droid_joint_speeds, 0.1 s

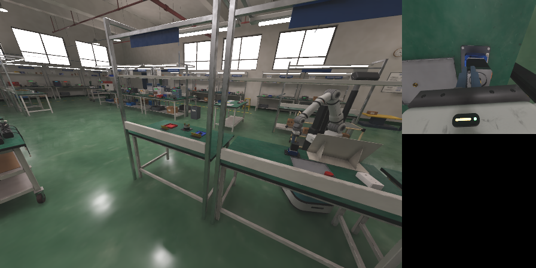R joints 71 31 105 0 44 36, 230 -493 949, 0 0 -100, -96 29 -1, 8. Torso joints 517. Base. Camera 1557 -1317 1492, -93 -8 -37, -10 99 3

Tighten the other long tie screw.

[-0.01, 0.02, -0.03, 0.01, 0.02, -0.98, 0.80, 0.000, 0.000, 0.000, 0.00]
